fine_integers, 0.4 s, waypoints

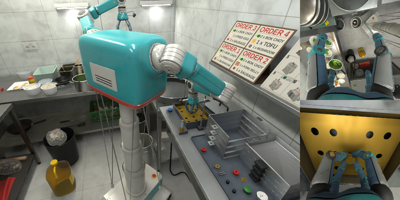R 391 -228 53, 2 -2 -100, 98 21 2, 17, tips 0 -15 122, 15 0 122, 0 16 123, -15 0 123. L 397 415 536, 0 0 -100, 0 -100 0, 126, tips 0 73 123, 73 0 123, 0 -73 123, -73 0 123. Base. Camera -541 -649 746, 65 56 -52, 65 -76 -2
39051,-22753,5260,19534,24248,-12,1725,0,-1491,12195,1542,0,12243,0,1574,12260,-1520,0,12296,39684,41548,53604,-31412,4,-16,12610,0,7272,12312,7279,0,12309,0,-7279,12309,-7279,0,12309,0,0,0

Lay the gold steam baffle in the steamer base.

39064,-22731,5147,19537,24244,-41,227,0,243,11200,-1057,150,10644,-100,-1126,10561,1279,100,10446,39673,41564,53604,-31413,5,-21,12610,0,7273,12311,7281,0,12308,0,-7279,12309,-7279,0,12308,-2,-3,7
